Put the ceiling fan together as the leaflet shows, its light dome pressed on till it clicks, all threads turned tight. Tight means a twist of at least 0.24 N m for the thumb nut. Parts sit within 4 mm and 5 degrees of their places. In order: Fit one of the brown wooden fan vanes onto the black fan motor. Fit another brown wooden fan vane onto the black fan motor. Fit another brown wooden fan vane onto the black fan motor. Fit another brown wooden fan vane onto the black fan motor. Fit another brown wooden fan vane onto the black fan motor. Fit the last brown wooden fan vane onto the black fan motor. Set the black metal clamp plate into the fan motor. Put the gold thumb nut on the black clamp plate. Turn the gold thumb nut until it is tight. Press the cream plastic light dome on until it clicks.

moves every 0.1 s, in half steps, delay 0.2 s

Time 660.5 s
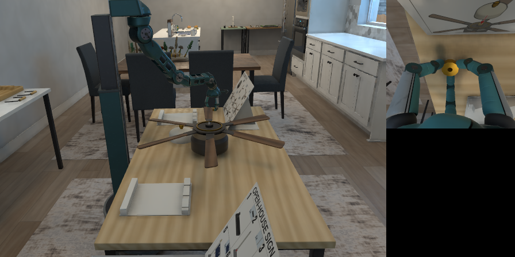C522 R527679787500600500447500415029t500477652i519511652m480512652e466609733

R500458500e500460500
R500448500t500512495i487492493m514492493e499458498
R500450500t500514494i485491492m516491492e499458498
R500458500t500515494i484491492m517491492e500458500
R500460500t500516493i483490491m518490491e500458500
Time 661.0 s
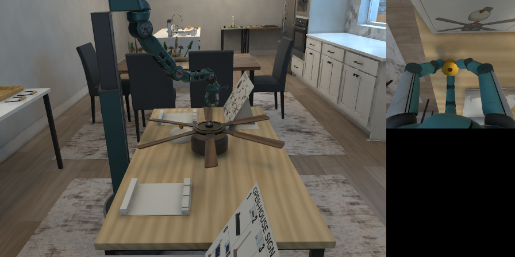C522 R527670788500600500447500415029t500477652i519511651m480512652e466602733

R500460500i482490490m519490490e500458500
R500458500e500458500
R500460500e500458500
R502462499e500458500
R502462499e500456500
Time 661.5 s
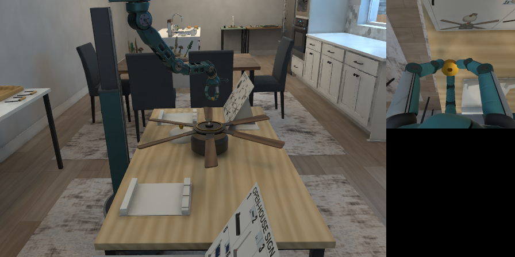C522 R527658787500600500447500415028t500477652i518511651m480512651e466591733

R501466502e501454502
R501478502e503462503
hold
hold
hold
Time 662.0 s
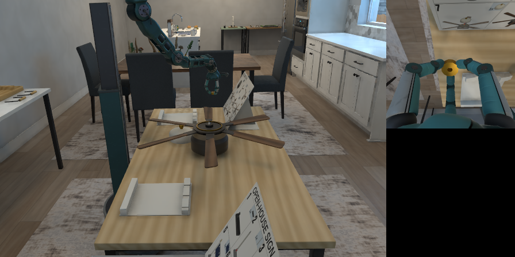C522 R527649787500600500447500415028t500477652i518511651m480512651e466579733

hold
R500486500
R500470497
R504454483500498494500t500517492i483490491m519490490
R505444464504496489500m519490490
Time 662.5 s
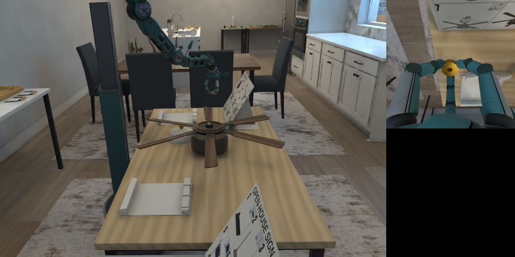C522 R527648787500600500447500415028t500477652i518511651m480512651e466579733

R505448432505494482500m519490490
R506456404505492475500m519490491
R504470383505492469500m519490491
R503478370504492468500m519491490
R501486364501494467500m519491490
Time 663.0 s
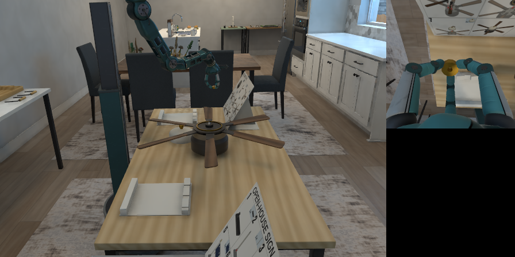C522 R528636777510599503450508414028t500477652i518511651m480512651e457588722

R502490363499494469500m519491490
R499494362498496473500m519491490
R499496362493498477500m519491490
R498500364491500481500m519491490
R498504364490502485500m519491490
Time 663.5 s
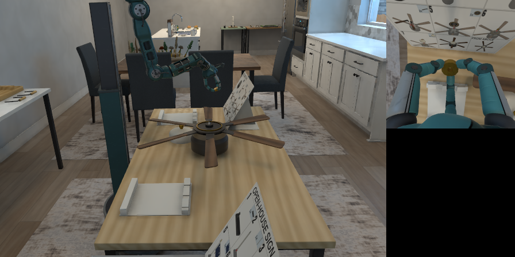C522 R529631743537592507460523411028t500477652i518511651m480512652e437596704

R498504364488502489500i483491491m519491490
R499506362486502493500m519491490
R499508362487500501500m519491490
R500510360487500506500m520491490
R500508360488502511500m520491490
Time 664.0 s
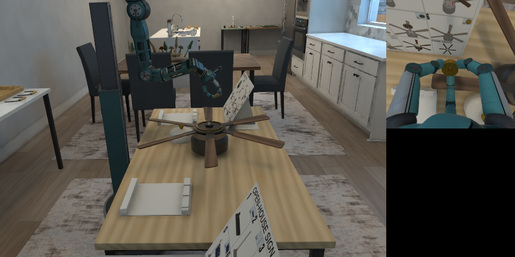C522 R528630703551586499463521409028t500477652i518511651m480512651e429597700

R498510361491502514500m520491490
R495510361493500519500m520491490
R494510362494500524500m520491490
R490508360495498528500m520491490
R482506364499494533500m520491490
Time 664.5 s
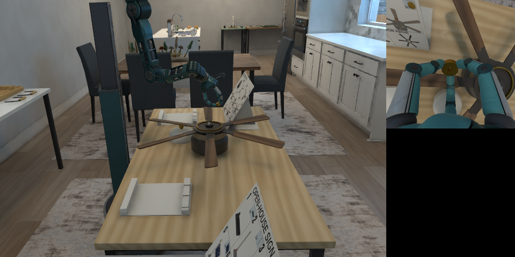C522 R527632667543590492462510408028t500477652i518511651m480512652e441595690

R473504375502490536500m520491490
R463504391504488539500m520491490
R460510421506486534500m520492490
R462516451507486529500m520492490
R470518475506490519500i483491492m520492491
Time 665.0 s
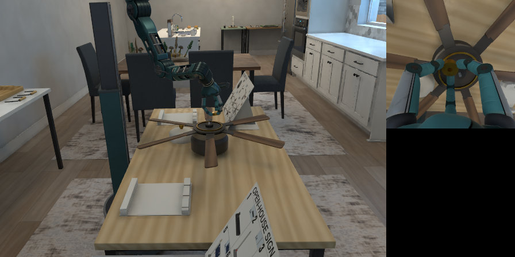C522 R520634634516599495467500406028t500477652i518511651m480512652e459582667

R482514489504494510500i483491492m520492491
R492510497501496504500i483491492m520492491
R497506500500498503500i483491491m520492490
Ri483491491m520492490
Ri483491491m520492490
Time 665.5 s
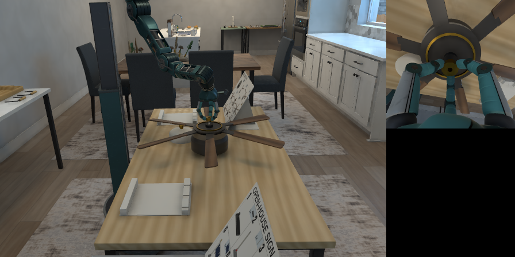C522 R513637626501600500475501403028t500477652i518511652m480512652e464574658

Ri483491491m520492490
Ri483491491m520492490
Ri483491491m520492490
Ri483491491m520492490
Ri483491491m520492490
Ri483491491m520492490
R500504500i483491491m520492490
R502510499t500518492i483491491m520492490
R500516497i483491491m520492490
R500516497i483491491m520492490
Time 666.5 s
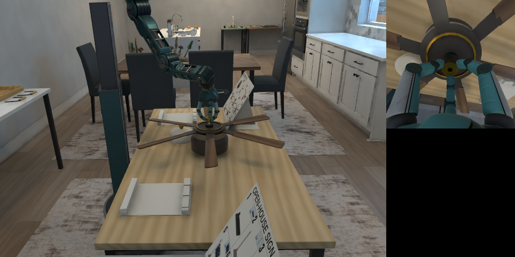C522 R513637626500600500475500403028t500477652i518511652m480512652e464574658

R500514500i483491492m520492491
R500512500i483491492m520492491
R500510500i483491492m520492491
R502508499i483491491m520492490
R502508499i483491491m520493490
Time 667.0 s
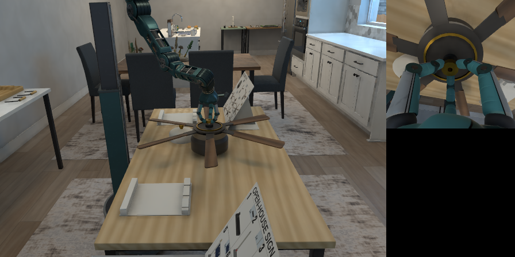C522 R513641626500600500475500403028t500477652i518511652m480512652e465573657

Ri483491491m520493490
Ri483491491m520493490
Ri483491491m520493490
Ri483491492m520493491
R500504500500508500500i483491492m520493491
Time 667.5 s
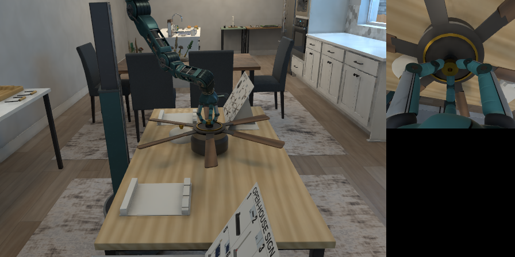C522 R513642626500600500475500403028t500477652i518511652m480512652e465573657

R499504498500542500500i483491492m520493491
R499504498500578500500i483491491m521493490
R499504498500598500500i483491491m521493490
R499504498500602500500i483491491m521493490
R499504498500604500500i483492491m521493490
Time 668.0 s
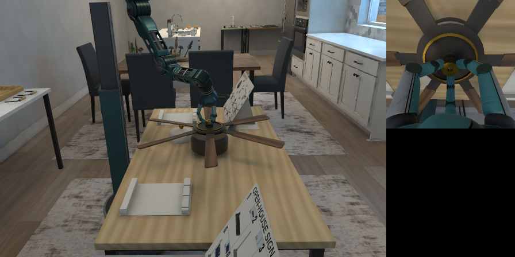C522 R513642626500600500442500418028t500477652i518511652m480512652e461577660

R500504500499604498500i483492491m521493490
R500504500499602498500i483492491m521493490
R498504501500602500500i483492491m521493490
R500504500500602500500i483492491m521493490
R500504500500596500500i483492491m521493490
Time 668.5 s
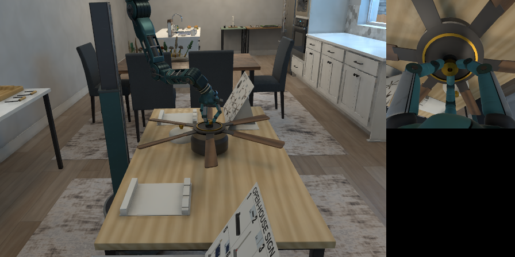C522 R513642626500600500400500498028t500477652i518510652m480512652e451588673

R500504500499562498500i483492492m521493491
Ri483492491m521493490
R502504499498504501500i483492491m521493490
Ri483492491m521493490
Ri483492491m521493490
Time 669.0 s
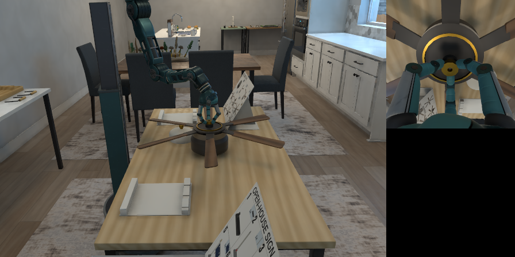C522 R513642627501600499414501550028t500477652i518511652m480512652e448591680

Rt500498499i502501499m500501499
Rt500493499i504502499m496502499
Rt500495498i504502499m496502499
Rt500493499i504503499m495503499
Rt500496501i506504501m494504500
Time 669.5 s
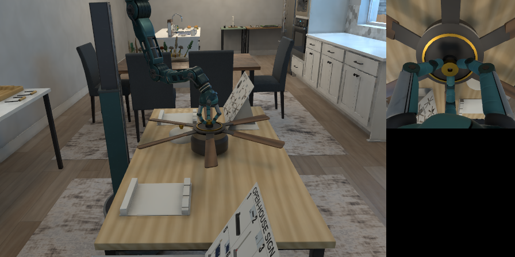C522 R513642626501600499414501550035t500473651i521512651m477513651e448591680

Rt500498502m497502501
Ri503502502
Rt500501501m501500501
hold
hold
hold
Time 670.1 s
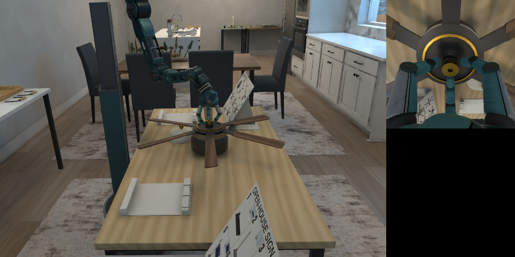C522 R513642626500600499414501550046t500469652i527516652m473516652e448591680

hold
hold
R498504501
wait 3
R500488497499496498500t500502500i498499500m501499500
R499474496495488497500t500506498i492496497m506496498
R502474496486476493500t500502499i498499499m501499500
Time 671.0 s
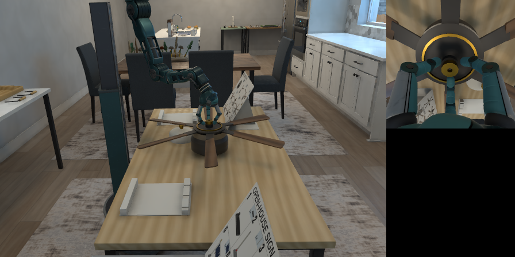C522 R513642627500600499413501550046t500469652i527516653m473516652e448591680

R503480497479464492500t500498501i501501501
R503484497473452487500t500497501
R504488499468444485500i502501501
R504492502466440485500
R504494502464440483500
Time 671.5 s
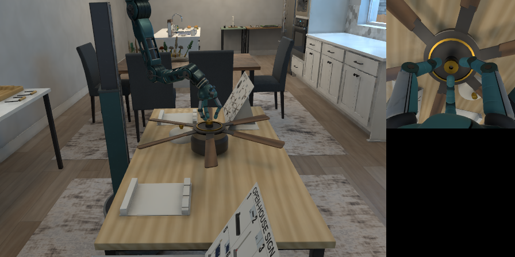C522 R513635625511598484403514521042t500470652i526515653m475515652e444593683

R500496500468446485500
R498500501474456488500
R498508501482468492500
R499516498488478495500
R500520497495488497500
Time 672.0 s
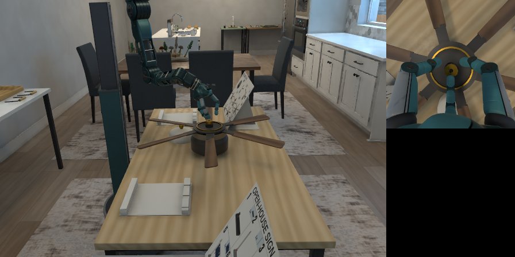C522 R514634625534588468408525470043t500470652i526515653m475515652e436595688

R503518500
R514516507m498501501
R528514508m496502502
R536512498m495503503
R532512485m493504504
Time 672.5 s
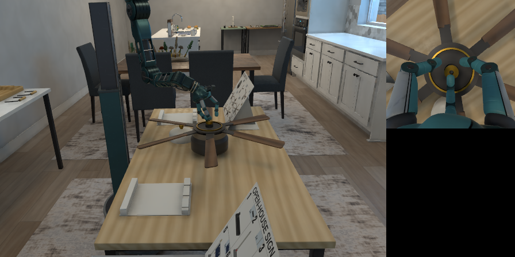C522 R516636626539586468411525462040t500470652i526515653m478513650e435595688

R520512472m492504504
R502512466m492505504
R485514468m491505504
R473514478m490506504
R468514496498500501500m489506504
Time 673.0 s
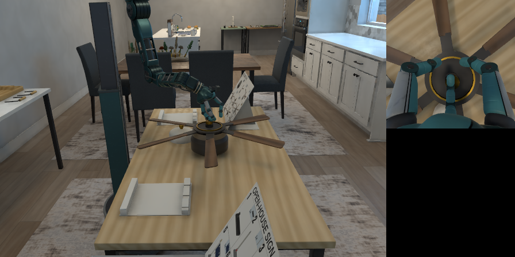C522 R520636621538587468411526462040t500470652i526515653m478513651e440594683

R468514515m488507505
R481512530m486508505
R496512538m484509505
R516514534m483510505
R530514522m482510504
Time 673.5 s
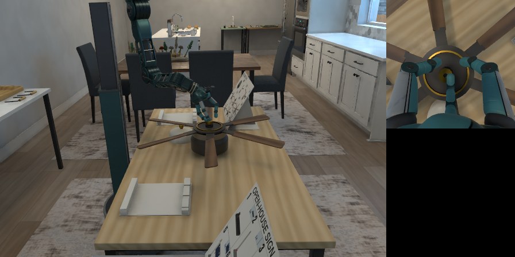C522 R514636623539586467411525462039t500470652i526515653m479512651e436595686

R535516507m482510504
R533518489m482510504
R521518476m483510504
R506520468
R488522468
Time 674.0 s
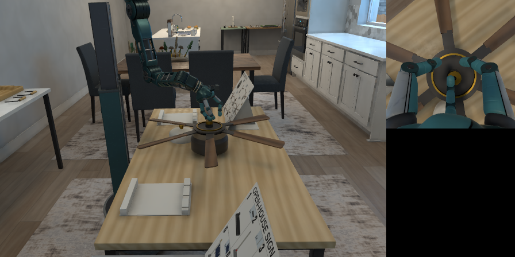C522 R519635625538586467411525461043t500470652i526515653m474515652e438594686

R473522476
R465522493
R467522511
R478520527
R493518535
